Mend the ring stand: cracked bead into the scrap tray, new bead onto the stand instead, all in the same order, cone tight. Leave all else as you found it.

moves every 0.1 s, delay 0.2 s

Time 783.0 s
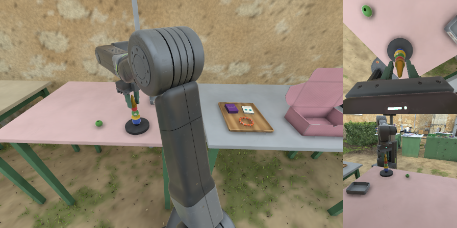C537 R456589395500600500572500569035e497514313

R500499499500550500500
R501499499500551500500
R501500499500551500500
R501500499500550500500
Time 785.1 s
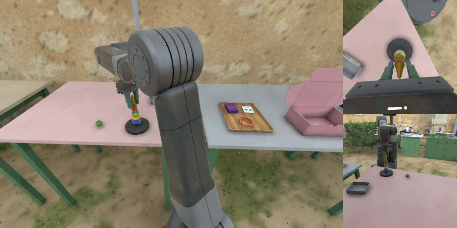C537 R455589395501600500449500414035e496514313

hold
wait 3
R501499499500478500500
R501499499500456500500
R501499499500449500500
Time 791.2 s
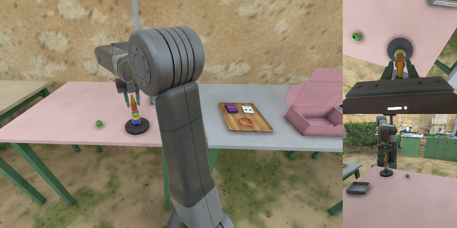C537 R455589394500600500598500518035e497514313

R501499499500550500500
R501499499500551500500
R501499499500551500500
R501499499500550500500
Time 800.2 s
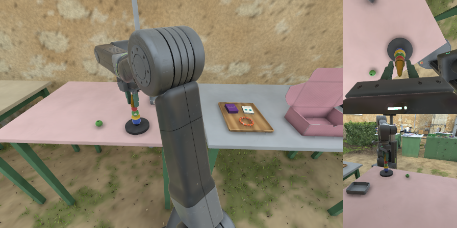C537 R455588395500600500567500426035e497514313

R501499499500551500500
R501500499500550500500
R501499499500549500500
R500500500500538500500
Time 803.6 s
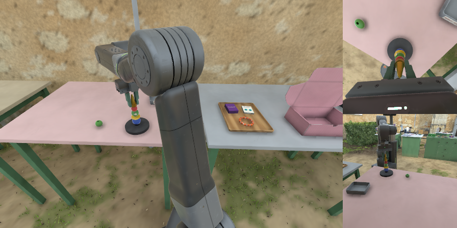C537 R455589395500600500565501576025e496514313

R499499499500448500500
R500499498500448500500
R500499498500448500500
R500499498500448500500
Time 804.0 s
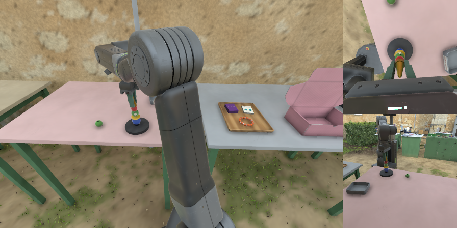C537 R455589395500600499492501600025e496514314

R500499498500448500500
R500499498500447500500
R500498498500447500500
R500498498500448500500
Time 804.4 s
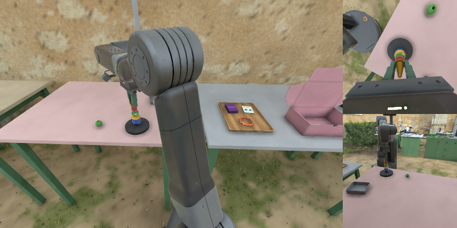C537 R455589395500600500424501565025e496514313

R500498498500448501500
R500498498500451500500
R500498498500469500500
hold
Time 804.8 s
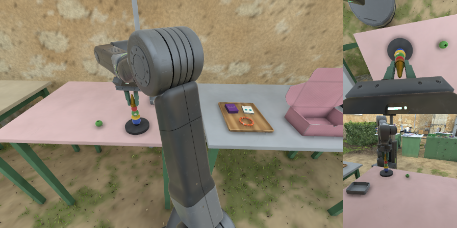C537 R455589395501600500400501493025e496514313

hold
hold
R501499499
hold
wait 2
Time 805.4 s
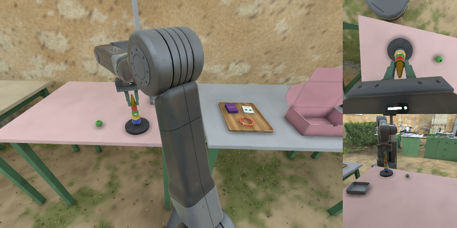C537 R455589395501600500403501475025e496514313

R500499499500500500510
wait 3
R501499499500508500500
R501499499500527500500
R500498499500543500500
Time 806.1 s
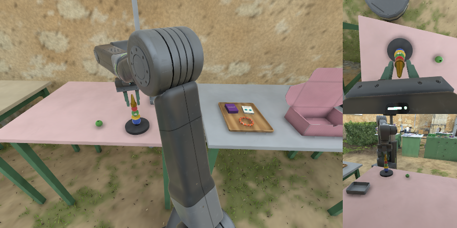C537 R455588395501600500403501477035e496514313

R500498499500550500500
R501499499500551500500
R501500499500550500500
R501500499501550500500
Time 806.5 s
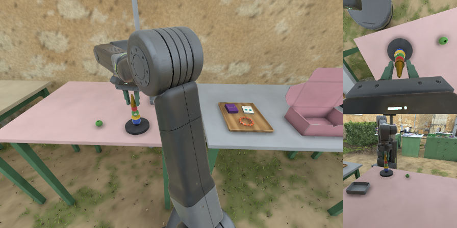C537 R455588395501600499408501540035e496514313

R500499499501551500500
R500499499500551500500
R501499499500550501500
R501499500500550500500
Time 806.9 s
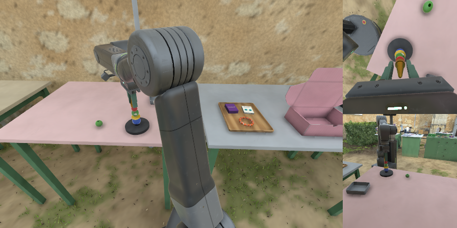C537 R455588394500600500463500593035e496514313

R501499499500550500500
R500500499500550500500
R501499499500551500500
R501499500500551500500
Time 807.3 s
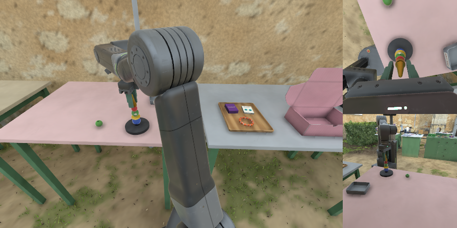C537 R455588395500600500537500593035e497514313

R501500500500550500500
R501500499500550500500
R501499499500551500500
R501499499500551501500
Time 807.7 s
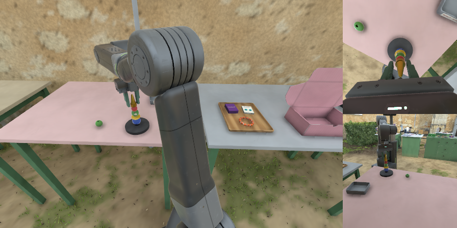C537 R455588395500600500591500541035e496514313

R500499499500550501500
R501499499500550500500
R501499500500550500500
R501500500500550500500
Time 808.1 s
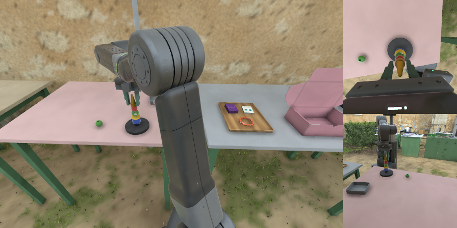C537 R455588394500600500594500465035e497514313

R501500499500551500500
R501499499500551500500
R500499499500550500500
R500499499500550500500
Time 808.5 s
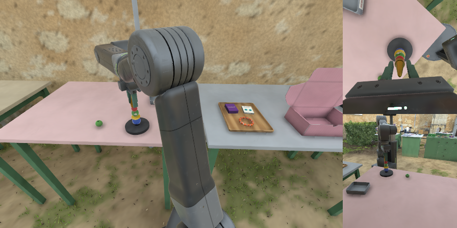C537 R455588395500600500543500410035e497514313

R501499499500550500500
R501500500500545500500
R501501500500530500500
R501502500501516500500
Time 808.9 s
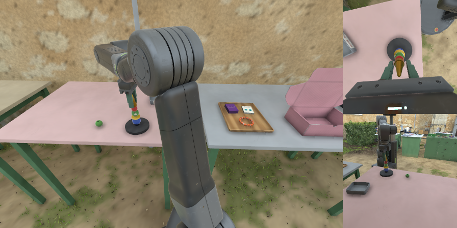C537 R455588395500600500469500405035e497514313

R501501499
R501500499500501500500
hold
R500499499500500500479
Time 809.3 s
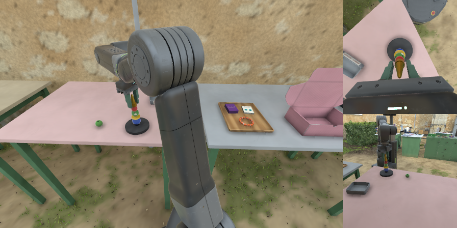C537 R455589395500600500449500414035e497514313

hold
R501499499
hold
hold
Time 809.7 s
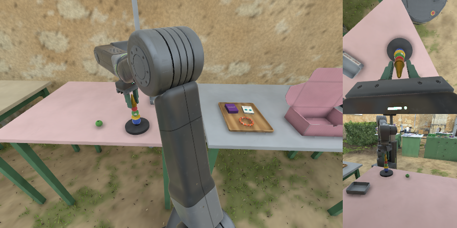C537 R455589395500600500449500414035e496514313

hold
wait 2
R500500498500478500500
R500499498500456500500
R500499499500449500500
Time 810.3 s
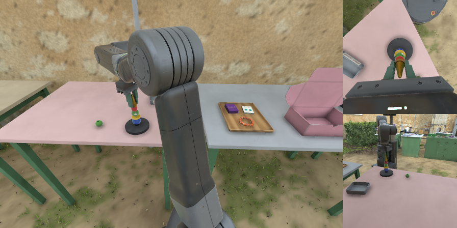C537 R455589395500600500453500412025e496514313

R500499499500448500500
R500499499500448500500
R500499499500448500500
R500499499500448500500
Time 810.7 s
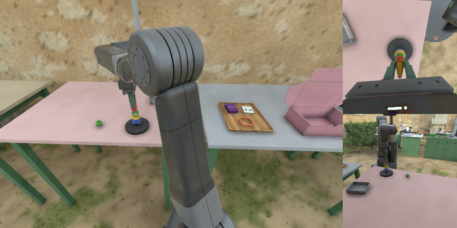C537 R455589395500600500528500404025e496514313

R500499499500449500500
R500499499500449500500
R500499499500448500500
R500499499500448500500
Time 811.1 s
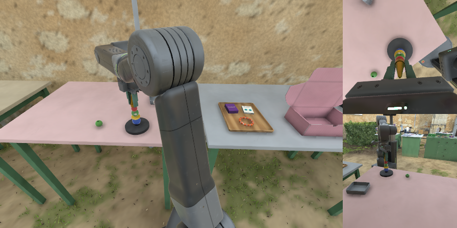C537 R455589395500600500587500451025e496514313

R500499499500448500500
R500499499500448500500
R500499499500449500500
R500499499500449500500
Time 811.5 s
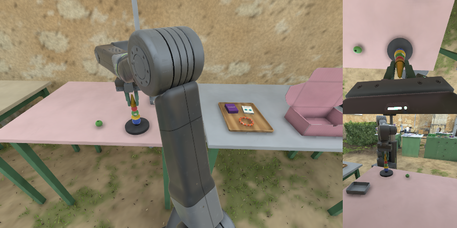C537 R455589395500600500596500528025e496514313

R500499499500448500500
R500499499500448500500
R500499499500448500500
R500499499500449500500
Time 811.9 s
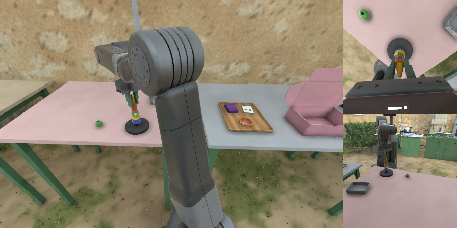C537 R455589395500600500548500588025e496514313

R500499499500449500500
R500499498500448500500
R500498498500448500500
R500498498500448500500
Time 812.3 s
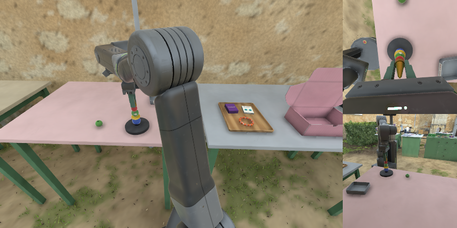C537 R455589395500600500473500596025e496514313

R500498498500448500500
R500497498500449500500
R500497499500449500500
R500497499500448500500
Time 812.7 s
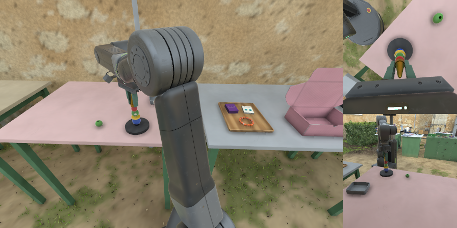C537 R455588395501600500412501548025e496514313

R500498499500452500500
R500498499500471501500
R500499499500490501500
hold
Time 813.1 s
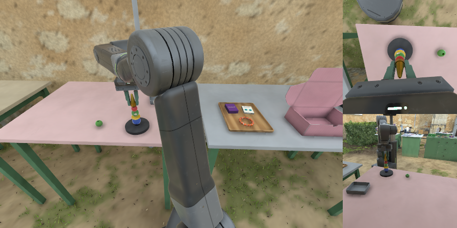C537 R455588395501600500402501479025e496514313

hold
R501497498500499500500
R501494498
R500487499500498500500
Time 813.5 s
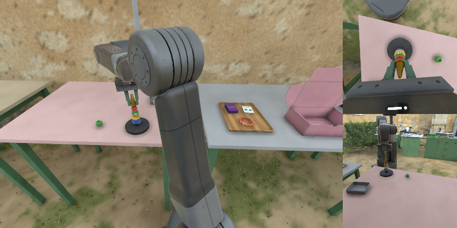C537 R455588395500600500403500474025e497514313

R500480499500497500500
R502474499500499500500
R503471500500503500500
R505482503500508500500
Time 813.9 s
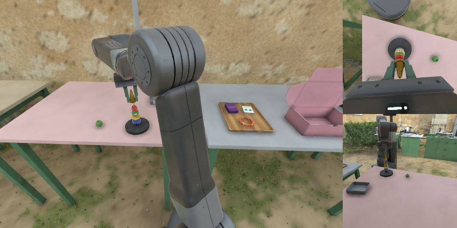C537 R455580395500600500404501472025e497513312

R506497505500512500500
R508508506500516500500
R509512506500517500500
R509514506500517500500
